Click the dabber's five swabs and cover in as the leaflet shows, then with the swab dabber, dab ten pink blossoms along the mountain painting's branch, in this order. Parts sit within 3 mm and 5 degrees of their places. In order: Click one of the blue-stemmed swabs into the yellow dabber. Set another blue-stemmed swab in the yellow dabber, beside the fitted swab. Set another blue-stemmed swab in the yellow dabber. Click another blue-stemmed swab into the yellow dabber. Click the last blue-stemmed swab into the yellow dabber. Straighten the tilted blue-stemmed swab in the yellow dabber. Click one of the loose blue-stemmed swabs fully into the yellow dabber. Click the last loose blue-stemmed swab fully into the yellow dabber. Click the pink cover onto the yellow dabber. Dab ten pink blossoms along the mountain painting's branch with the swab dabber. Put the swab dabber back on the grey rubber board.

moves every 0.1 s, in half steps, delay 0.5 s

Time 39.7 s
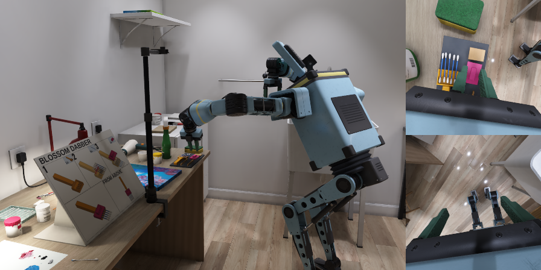C513 R605568757500600500579501562110e658538808 L488626695513593535593500464025e537556626

L465502501516416504500e510428524
L466502499513420506500e502416553
L468502497511426508500e495404594
L470502499511430510500
L471504502508434511500
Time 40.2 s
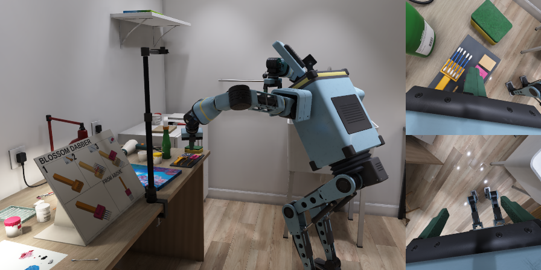C513 R605568757500600500579501562110e658538808 L482625695487588547596500526000e541544624

L473506502508438513500
L477510503506450511500
L482514499505462507500e495506586
L490510498501478504500e494508536
L496504497e499504508
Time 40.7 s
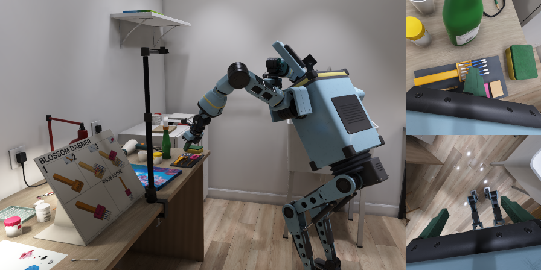C513 R605568757500600500579500562110e657538808 L474626695454581536562500579000e541524644

L500500498500500500500
hold
L500500500
L499510504
L497518506
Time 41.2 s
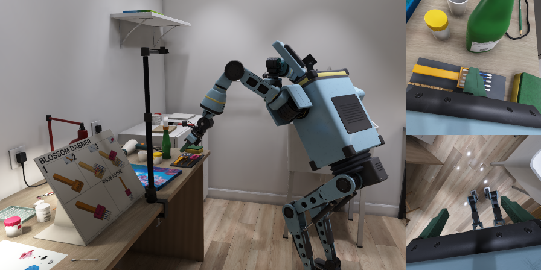C513 R605568757500600500579500562110e658538808 L470629696439576520530500595000e539520676

L497520506
L499514504
L500506502
L500502500
hold
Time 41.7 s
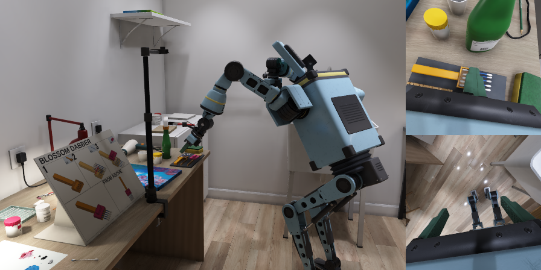C513 R605568757500600500579501562110e658538808 L470631696439577520531499595000e539520676

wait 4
L500498502
hold
hold
hold
L500504498
L500506498
